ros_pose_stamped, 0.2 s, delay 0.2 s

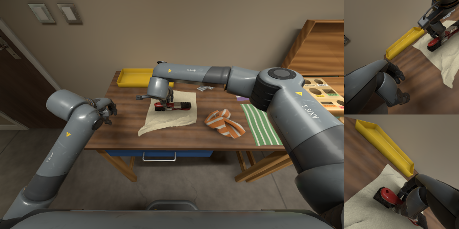R 605 35 901, 2 -14 -99, 100 -7 3, 17, tips 16 28 124, 25 61 125, 6 62 124, -14 65 120. L 472 269 952, 0 0 -100, -100 -1 0, 35, tips 17 -21 124, 26 -72 125, 6 -73 125, -15 -73 121. Base. Head 0 52. Camera 126 0 1416, 62 0 -79, 0 -100 0
right_pose: {position: {x: 0.6050, y: 0.0353, z: 0.9012}, orientation: {x: 0.731, y: 0.679, z: -0.040, w: 0.060}}
right_gripper: {position: 0.0167}
right_thumb: {thumb_x: 0.0158, thumb_y: 0.0282, thumb_z: 0.1237}
right_index: {index_x: 0.0248, index_y: 0.0610, index_z: 0.1249}
right_middle: {middle_x: 0.0056, middle_y: 0.0617, middle_z: 0.1237}
right_ring: {ring_x: -0.0142, ring_y: 0.0650, ring_z: 0.1202}
left_pose: {position: {x: 0.4721, y: 0.2690, z: 0.9518}, orientation: {x: 0.709, y: -0.705, z: 0.003, w: 0.000}}
left_gripper: {position: 0.0352}
left_thumb: {thumb_x: 0.0167, thumb_y: -0.0207, thumb_z: 0.1239}
left_index: {index_x: 0.0258, index_y: -0.0722, index_z: 0.1248}
left_middle: {middle_x: 0.0056, middle_y: -0.0726, middle_z: 0.1247}
left_ring: {ring_x: -0.0149, ring_y: -0.0728, ring_z: 0.1211}
base: {forward: 0.0000, left: 0.0000, turn_left: 0.000}
head: {pan: 0.002, tilt: 0.907}

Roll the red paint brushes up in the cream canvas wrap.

right_pose: {position: {x: 0.6083, y: 0.0352, z: 0.8971}, orientation: {x: 0.731, y: 0.676, z: -0.012, w: 0.088}}
right_gripper: {position: 0.0021}
right_thumb: {thumb_x: 0.0176, thumb_y: 0.0417, thumb_z: 0.1199}
right_index: {index_x: 0.0237, index_y: 0.0518, index_z: 0.1218}
right_middle: {middle_x: 0.0056, middle_y: 0.0599, middle_z: 0.1231}
right_ring: {ring_x: -0.0143, ring_y: 0.0648, ring_z: 0.1202}
left_pose: {position: {x: 0.4720, y: 0.2690, z: 0.9519}, orientation: {x: 0.709, y: -0.705, z: 0.003, w: 0.000}}
left_gripper: {position: 0.0353}
left_thumb: {thumb_x: 0.0166, thumb_y: -0.0202, thumb_z: 0.1239}
left_index: {index_x: 0.0260, index_y: -0.0720, index_z: 0.1248}
left_middle: {middle_x: 0.0056, middle_y: -0.0723, middle_z: 0.1247}
left_ring: {ring_x: -0.0144, ring_y: -0.0726, ring_z: 0.1215}
head: {pan: 0.004, tilt: 0.906}
